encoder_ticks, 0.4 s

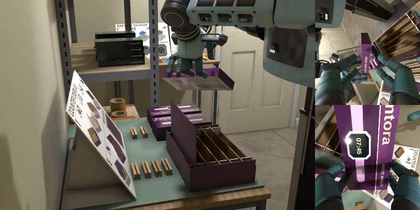R joints 112 58 -107 135 -102 50 -128, 432 -66 259, 42 47 -78, 71 36 60, 88, tips 19 -52 131, 19 53 132, -19 53 132, -19 -52 132. L joints 112 38 -106 84 -28 88 91, 429 77 334, -46 -53 -71, 47 53 -70, 44, tips 19 30 131, 19 -30 131, -19 -30 131, -19 30 131. Torso joints 737. Base. Camera 749 890 525, -22 -92 -34, -97 24 -2
3322,2708,835,3583,889,2614,593,88,19,-52,131,19,53,132,-19,53,132,-19,-52,132,3323,2483,842,3007,1727,3047,3089,44,19,30,131,19,-30,131,-19,-30,131,-19,30,131,737,0,0,2048

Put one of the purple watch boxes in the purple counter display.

3315,2651,844,3567,814,2561,489,73,19,-23,130,19,9,127,-19,9,127,-19,-10,128,3322,2484,842,3009,1726,3045,3088,44,19,30,131,19,-30,131,-19,-30,131,-19,30,131,738,0,0,2048
